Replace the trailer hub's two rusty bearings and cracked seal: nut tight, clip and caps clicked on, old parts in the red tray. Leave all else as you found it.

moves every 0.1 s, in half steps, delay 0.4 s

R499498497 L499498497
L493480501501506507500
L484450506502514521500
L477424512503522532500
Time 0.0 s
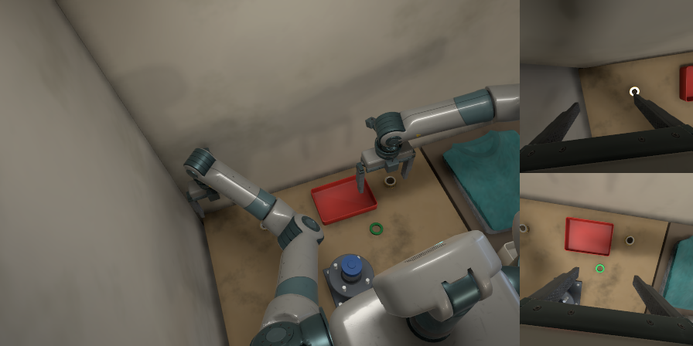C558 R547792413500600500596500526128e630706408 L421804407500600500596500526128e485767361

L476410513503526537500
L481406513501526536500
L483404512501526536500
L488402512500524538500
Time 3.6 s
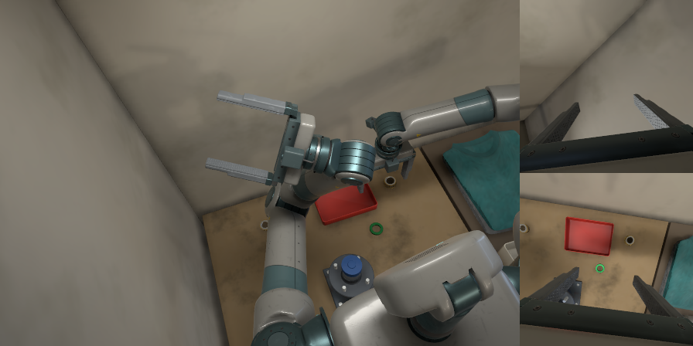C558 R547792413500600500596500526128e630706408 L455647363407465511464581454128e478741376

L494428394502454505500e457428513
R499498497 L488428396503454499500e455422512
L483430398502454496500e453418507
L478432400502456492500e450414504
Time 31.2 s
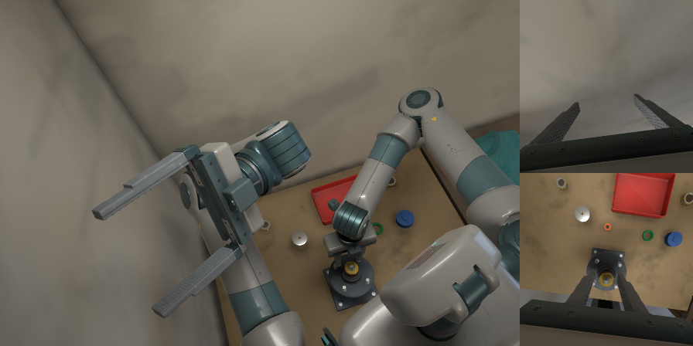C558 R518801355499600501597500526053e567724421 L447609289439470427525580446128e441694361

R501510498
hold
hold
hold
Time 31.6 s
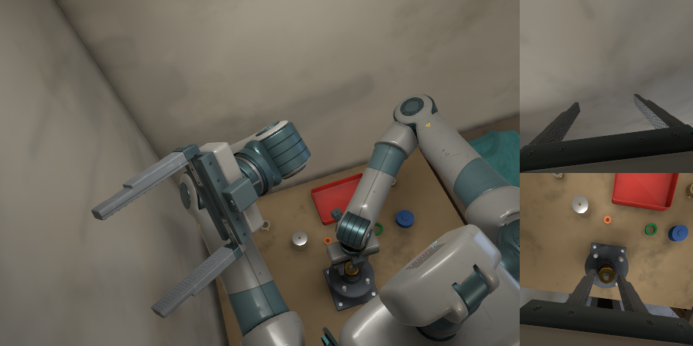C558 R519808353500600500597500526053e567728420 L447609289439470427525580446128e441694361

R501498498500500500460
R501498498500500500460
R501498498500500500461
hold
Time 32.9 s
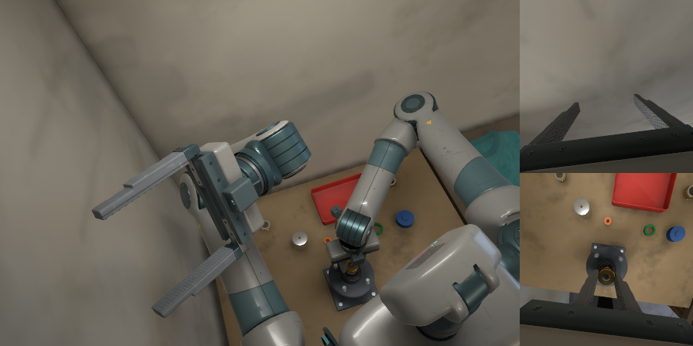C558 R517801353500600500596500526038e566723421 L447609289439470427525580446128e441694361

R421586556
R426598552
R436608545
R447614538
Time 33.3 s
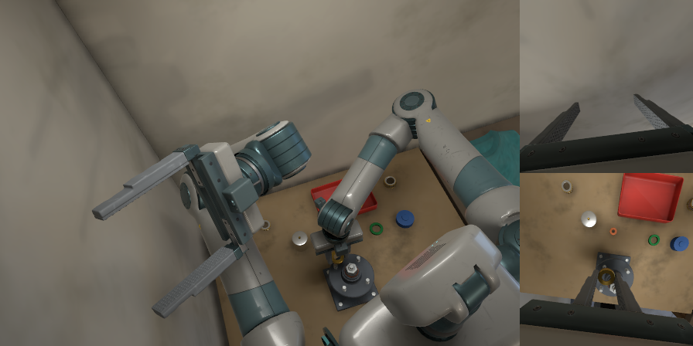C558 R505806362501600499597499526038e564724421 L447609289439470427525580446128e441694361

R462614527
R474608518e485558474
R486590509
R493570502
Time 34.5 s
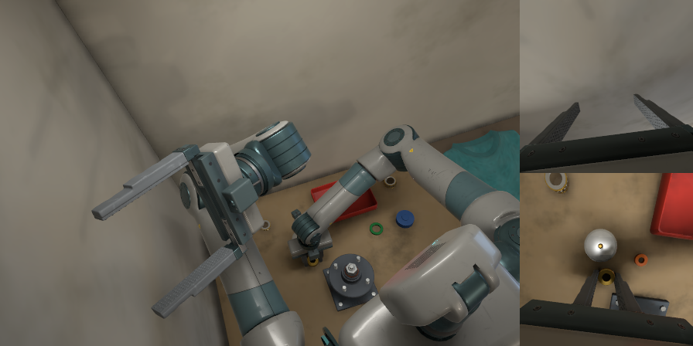C558 R490846373500600500596500526038e558746411 L447609289439470427525580446128e441694361

hold
hold
R501486498
R501464498
R505432496500514500500
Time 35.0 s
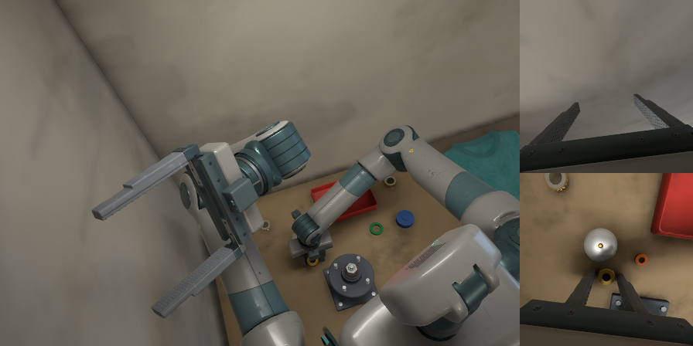C558 R490846373500600500596500526053e558746411 L447609289439470427525580446128e441694361

R512400491500534500500
R519384484500564500500
R531384476500592500500
R539396472500614500500
R542412471500624500500
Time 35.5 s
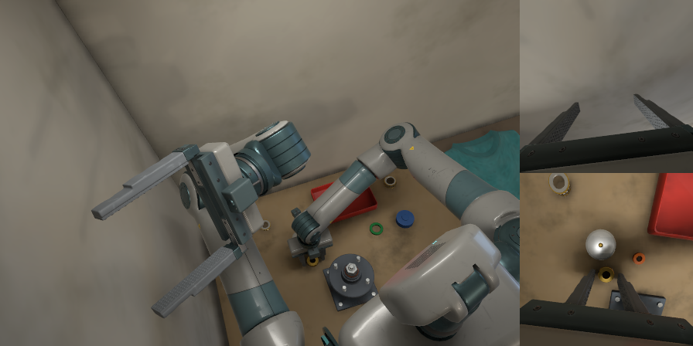C558 R490839373500600500598500522053e559741414 L447609289439470427525580446128e441694360

R543428470500628500500
R541438468498628499500e524516501
R541446468498628499500
R541452468498626499500
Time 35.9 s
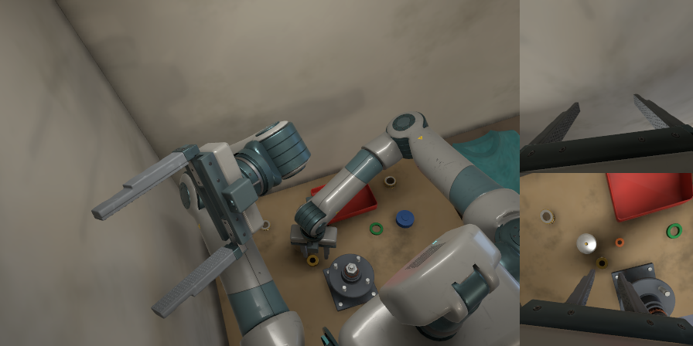C558 R495820369499600500595501468053e565738417 L447609289439470427525580446128e441694360

R543458470501628498500
R542462471501628498500
R540468470500628500500
R540472470500626500500
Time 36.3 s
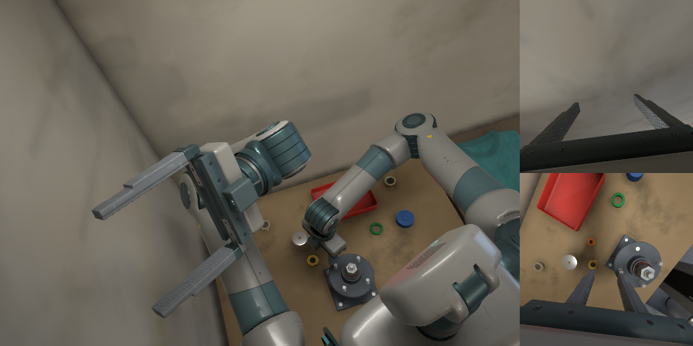C558 R502809364499600500546500411053e569741417 L447609289439470427525580446128e441694360

R541476468500626500500
R541482468500626500500
R537490470500618500500e511528488
R534498475501602498500e505490506
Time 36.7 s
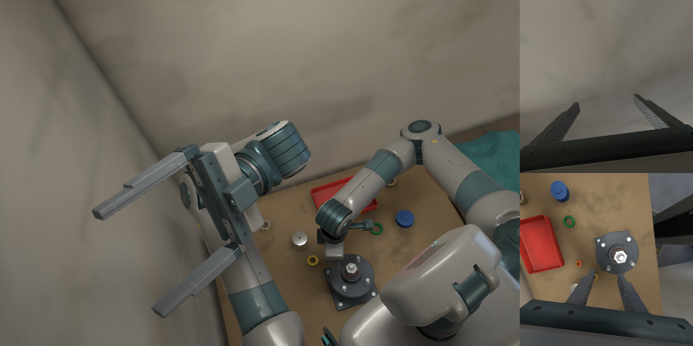C558 R509803359499600500472500404053e572749414 L447609289439470427525580446128e441694360

R526516482501578498500e504466518
R517538488498548499500e510468517
R508552493498524499500e513488510
R504552498500510500500e516504502
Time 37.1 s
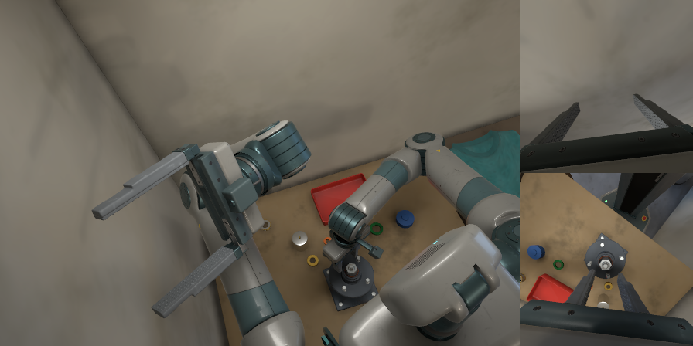C558 R516800354499600500415499447053e574754412 L447609289439470427525580446128e441694360

R501536498
R501520498
R500506497
hold
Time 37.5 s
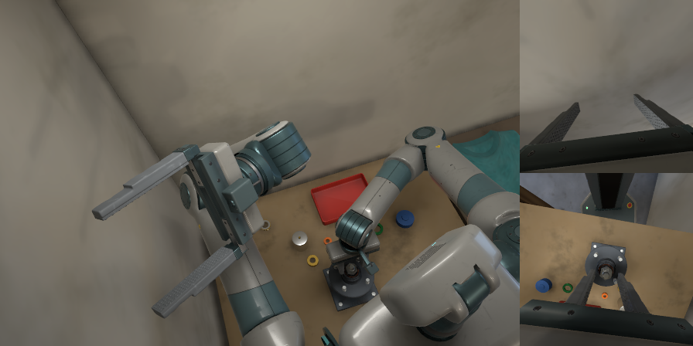C558 R518807353500600500404500474053e575751414 L447609289439470427525580446128e441694360

hold
R500498497500500500460
R501498498500500500460
R501498498500500500460
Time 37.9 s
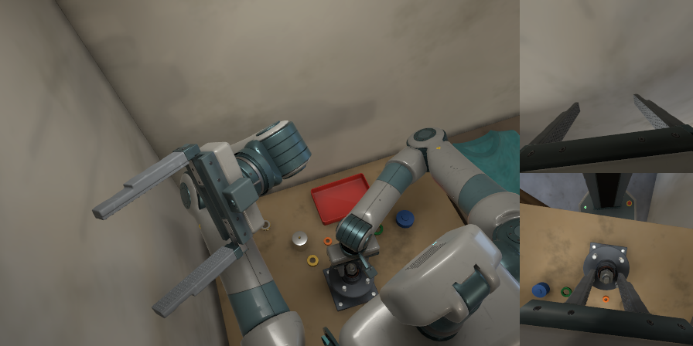C558 R519810353500600501403500475053e576752413 L447609289439470427525580446128e441694361

R501498498500500500490
R501498498500492500490
R500498497500454500490
R500498497500410500500
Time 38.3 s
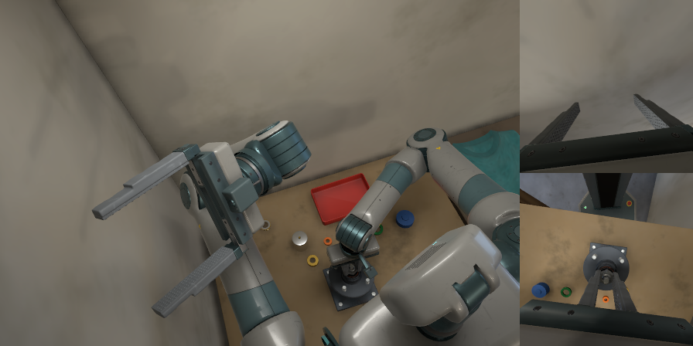C558 R519810353500600500403500474027e576752413 L447609289439470427525580446128e441694361

R500498497500376500500e482440524
R500498497500364500500
R500498497501360498500
R500498497501362498500e474434521
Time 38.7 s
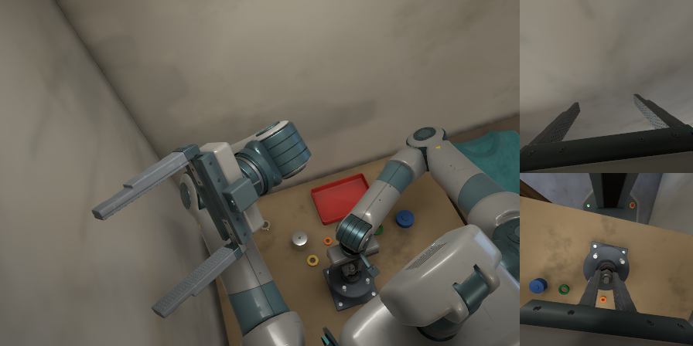C558 R519810353500600500411500454027e575750414 L447609289439470427525580446128e441694361

R500498497501362498500
R500498497501362498500
R500498497501362498500e470432513
R500498497501362498500
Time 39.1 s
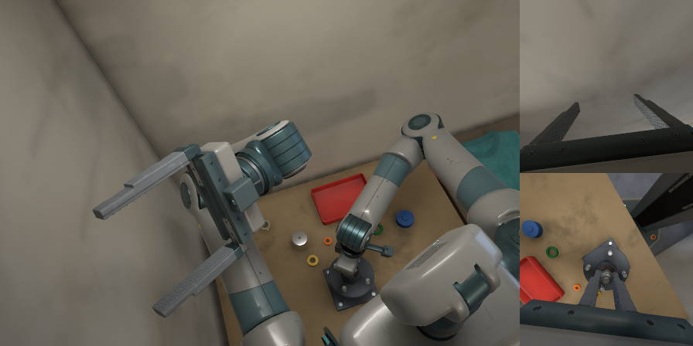C558 R519810353500600500474500404027e571739418 L447609289439470427525580446128e441694361

R500498497501362498500
R500498497501362498500e468432506
R500498497501362498500
R500498497500362500500
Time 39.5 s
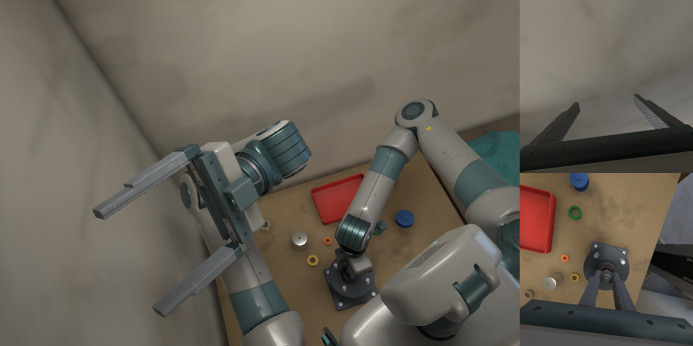C558 R519810353500600500553500415027e566728420 L447609289439470427525580446128e441694361

R500498497500362500500e465432496
R500498497500362500500
R500498497500362500500
R500498497500362500500e459434484
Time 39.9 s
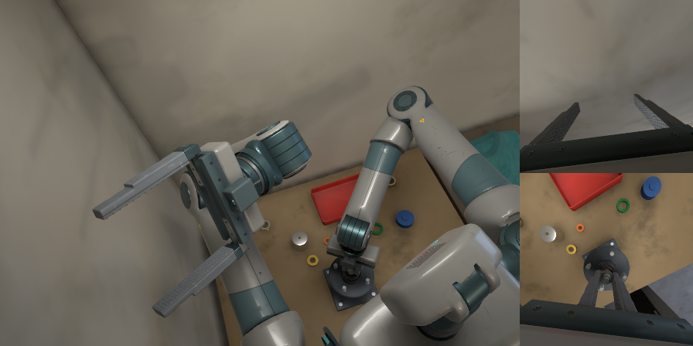C558 R519810353500600500598500482027e561717421 L447609289439470427525580446128e441694361

R500498497500360500500
R500498497500360500500e454428478
R500498497502362501500
R500498497502362501500e450428470
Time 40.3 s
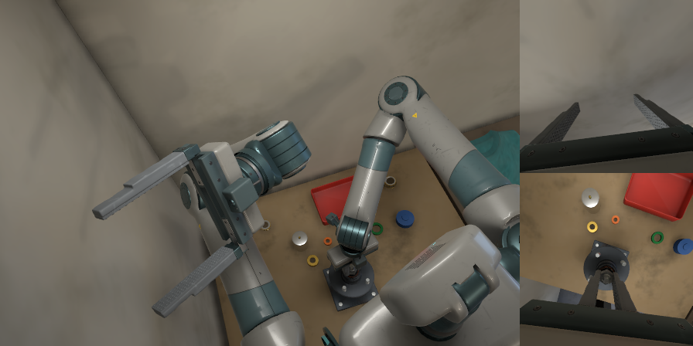C558 R519810353500600500580500560027e554705419 L447609289439470427525580446128e441694360

R500498497500362500500
R500498497500370500500
R500498497500408500500
R500498497502452501500
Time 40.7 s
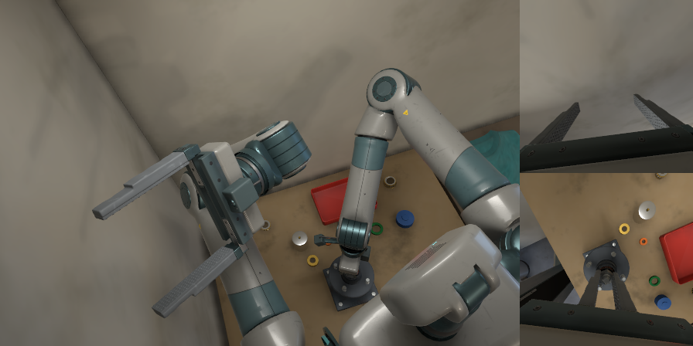C558 R519810353500600500509500600027e546693415 L447609289439470427525580446128e441694361

hold
hold
hold
R500498497500500500517
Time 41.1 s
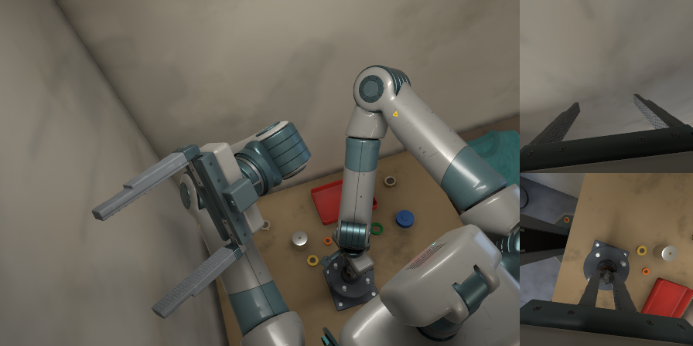C558 R519810353500600500451500587027e539685410 L447609289439470427525580446128e441694361

hold
hold
hold
R503500500502508501500
